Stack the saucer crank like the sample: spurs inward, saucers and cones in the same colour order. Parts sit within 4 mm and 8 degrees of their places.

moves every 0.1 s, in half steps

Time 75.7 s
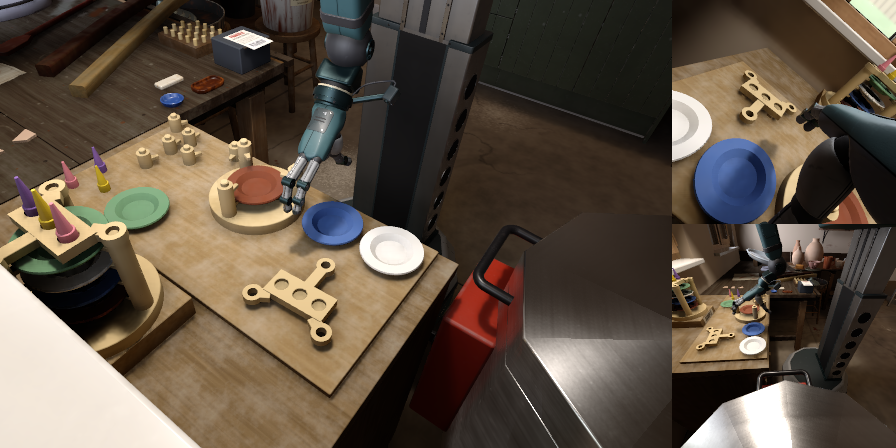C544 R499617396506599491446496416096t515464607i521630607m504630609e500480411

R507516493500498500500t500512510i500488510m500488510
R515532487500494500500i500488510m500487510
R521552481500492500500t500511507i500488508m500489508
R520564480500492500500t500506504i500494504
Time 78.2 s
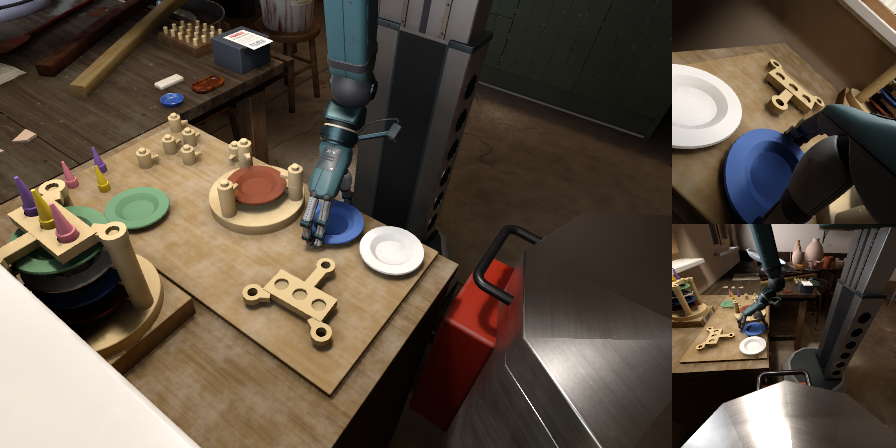C544 R504632392507599491451495413096t516483620i521605625m504602625e505495409

hold
Rt499507502i499491503
hold
R500498497
R499478499
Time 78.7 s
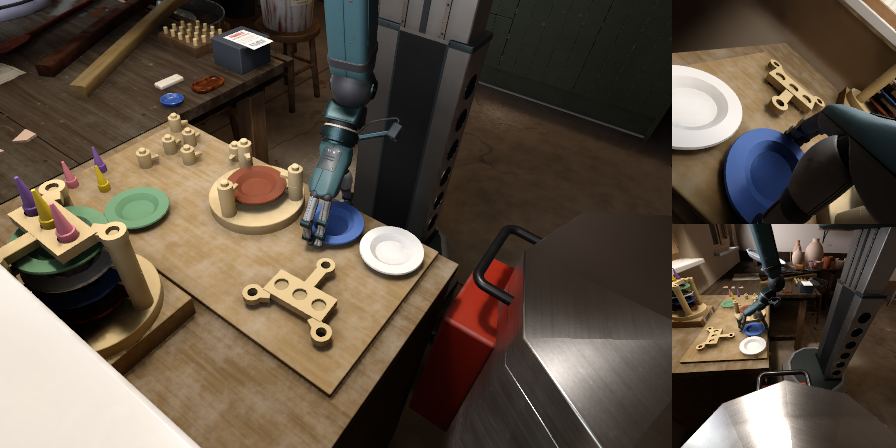C544 R504632392507599491451496413096t516483621i521605624m504602625e505495408

R499450499
R499414499
R496388501
R478382511499510499500
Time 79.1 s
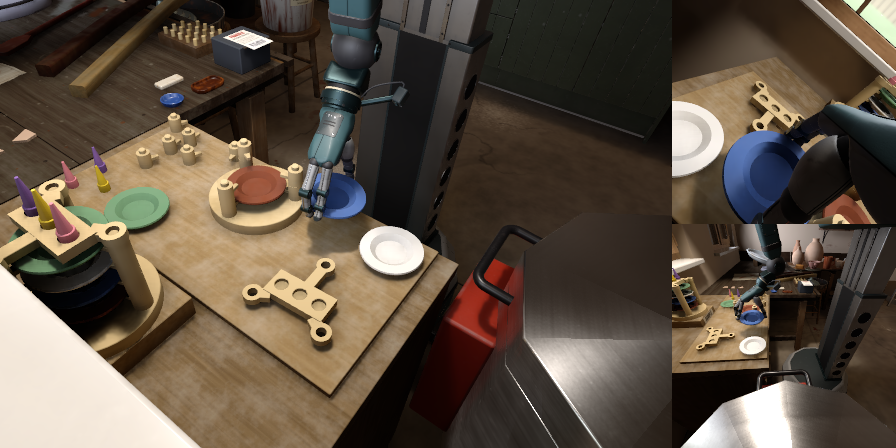C544 R503613392507599491450495413096t516483621i521605624m504602625e505479409

R453394523498524494500
R420436539494540490500
R394480549489552488500
R383510555488556489500
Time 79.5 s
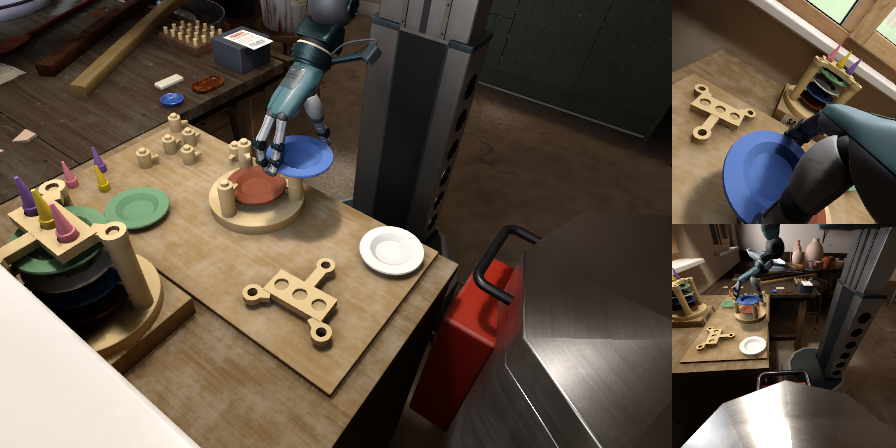C544 R489601399510598484430496429096t516484621i521605624m504602625e493465418

R388522554488552492500
R409528545490540495500
R437526532493528495500
R466516516496514498500
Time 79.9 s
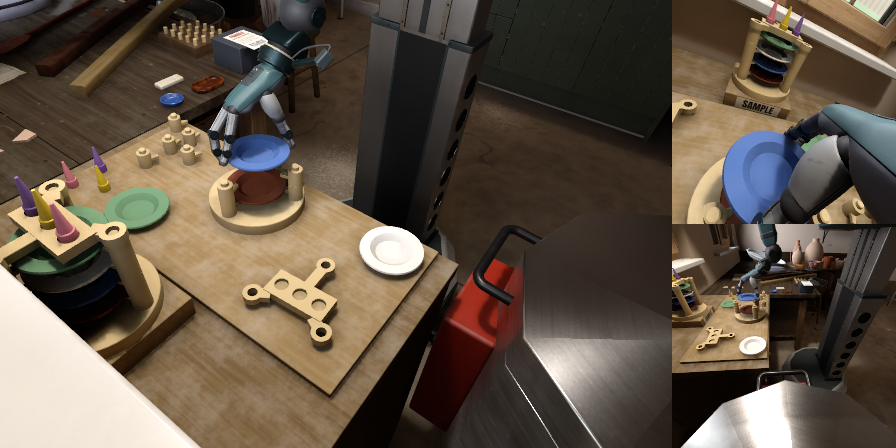C544 R470607407509596474411496454096t516484621i521605624m504602625e479471427

hold
R496500504t499506501m501493501
hold
hold
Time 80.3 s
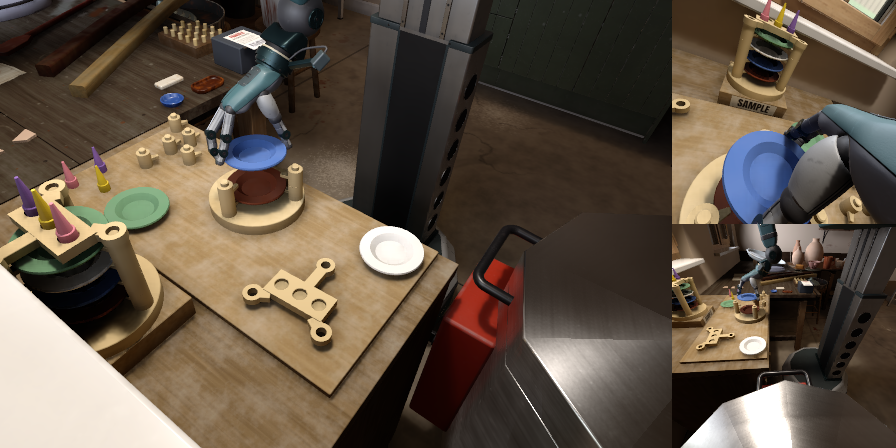C544 R469607408508596473411495455096t516483621i521605625m504601625e478472428

R500500500500500500500
R499510499
R496526498
R497536500
